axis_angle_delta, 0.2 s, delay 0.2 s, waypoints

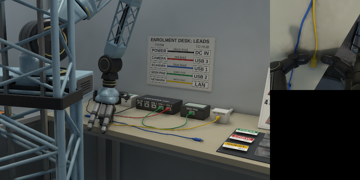R 433 -84 3, -2 6 -100, -100 5 3, 27, tips 0 -26 157, 30 119 162, 0 24 160, -30 125 157. Camera -802 -481 419, 96 21 -19, 21 -98 2

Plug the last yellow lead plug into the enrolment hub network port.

position: 0.0 0.0 -0.1; rotation: -0.33 0.94 -0.04 0.1; gripper: 1.8; thumb: 0.0 0.4 0.0; index: 0.0 0.6 -0.6; middle: 0.0 -0.5 0.0; ring: 0.0 0.0 0.0
